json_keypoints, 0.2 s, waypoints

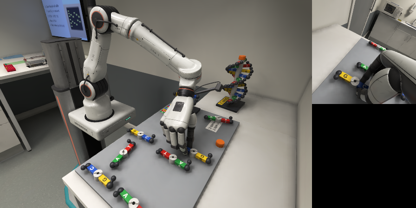R 644 -25 934, 22 0 -98, 0 -100 -1, 5, tips 21 46 176, 23 81 178, 9 62 105, -14 57 93, -30 56 84. Base. Camera 819 -453 1373, -52 70 -48, 80 59 -1
{"arm": {"points": [617.1, -25.9, 1050.9, 643.5, -13.0, 933.9, 643.5, -37.7, 933.7], "thumb": [21.5, 45.5, 176.4], "index": [22.6, 80.7, 178.0], "middle": [9.2, 62.3, 104.7], "ring": [-14.1, 57.4, 93.0], "little": [-30.3, 55.6, 83.7]}, "base": [0.0, 0.0, 0.000]}

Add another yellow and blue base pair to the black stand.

{"arm": {"points": [617.5, -26.1, 1059.9, 644.0, -15.5, 942.9, 643.9, -35.5, 942.8], "thumb": [23.5, 62.5, 171.4], "index": [25.7, 64.7, 172.0], "middle": [9.2, 61.2, 100.4], "ring": [-14.1, 57.4, 89.8], "little": [-29.3, 56.6, 79.7]}, "base": [-0.1, 0.0, 0.000]}
